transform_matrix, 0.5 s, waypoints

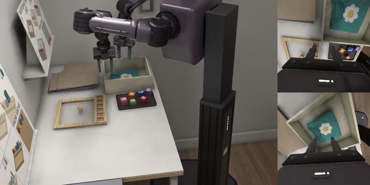R 480 -56 156, 4 7 -100, -95 -31 -6, 47. L 476 111 157, 2 0 -100, -75 -67 -2, 50. Base. Camera -719 1446 1096, 51 -69 -52, -82 -57 -5
right matrix: 0.309 -0.950 0.040 0.480 -0.950 -0.306 0.071 -0.056 -0.055 -0.060 -0.997 0.156; gripper: 0.047
left matrix: 0.666 -0.745 0.024 0.476 -0.746 -0.666 0.004 0.111 0.013 -0.020 -1.000 0.157; gripper: 0.050
base: 0.000 0.000 0.000

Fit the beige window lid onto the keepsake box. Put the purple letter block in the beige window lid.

right matrix: -0.011 -1.000 0.005 0.429 -1.000 0.011 0.007 -0.045 -0.007 -0.005 -1.000 0.158
left matrix: 0.667 -0.744 0.021 0.481 -0.745 -0.667 0.004 0.186 0.011 -0.019 -1.000 0.151; gripper: 0.048
